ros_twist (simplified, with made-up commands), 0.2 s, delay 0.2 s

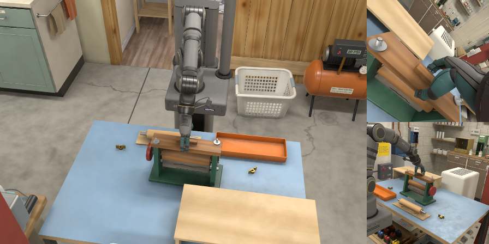R 544 60 1044, 0 0 -100, 100 -4 0, 50, tips 12 9 104, 20 71 105, 5 71 105. Base. Camera 1471 199 2024, -72 -12 -68, -16 99 0

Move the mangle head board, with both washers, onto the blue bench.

twist: {linear: {x: 0.000, y: 0.000, z: 0.015}, angular: {x: 0.00, y: 0.00, z: 0.00}}
gripper: {position: 0.035}
thumb: {thumb_x: 0.000, thumb_y: 0.000, thumb_z: 0.000}
index: {index_x: 0.000, index_y: 0.000, index_z: 0.000}
middle: {middle_x: 0.000, middle_y: 0.000, middle_z: 0.000}
cmd_vel: {linear: {x: 0.000, y: 0.000}, angular: {z: 0.00}}
